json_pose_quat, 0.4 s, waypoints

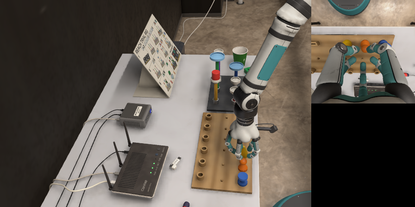R 440 187 100, 0 -1 -100, 81 59 0, 40, tips 0 -28 147, 26 -9 146, 16 22 146, -17 23 147, -26 -9 146. Base. Camera 464 1168 1087, 22 -76 -61, -97 -20 -10
{"arm": {"position": [0.440, 0.187, 0.100], "rotation": [0.002, 0.452, 0.892, -0.003], "gripper": 0.040, "thumb": [0.000, -0.028, 0.147], "index": [0.026, -0.009, 0.146], "middle": [0.016, 0.022, 0.146], "ring": [-0.017, 0.023, 0.147], "little": [-0.026, -0.009, 0.146]}, "base": [0.000, 0.000, 0.000]}

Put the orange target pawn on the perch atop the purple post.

{"arm": {"position": [0.437, 0.195, 0.089], "rotation": [0.000, 0.452, 0.892, 0.000], "thumb": [0.000, -0.028, 0.146], "index": [0.026, -0.008, 0.146], "middle": [0.017, 0.023, 0.146], "ring": [-0.016, 0.022, 0.146], "little": [-0.027, -0.008, 0.146]}}
